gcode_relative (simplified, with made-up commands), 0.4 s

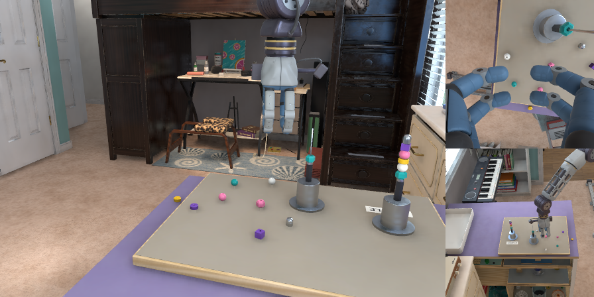R 898 88 148, 0 1 -100, -30 -95 0, 25, tips 18 -21 131, 18 21 131, -18 20 130, -18 -20 130. Base. Camera 631 -570 334, 22 93 -30, 97 -23 0

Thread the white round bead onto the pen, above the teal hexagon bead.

G91 G1 X-5.9 Y25.5 Z-73.8 A-0.1 B-0.3 C-1.1 S24.9
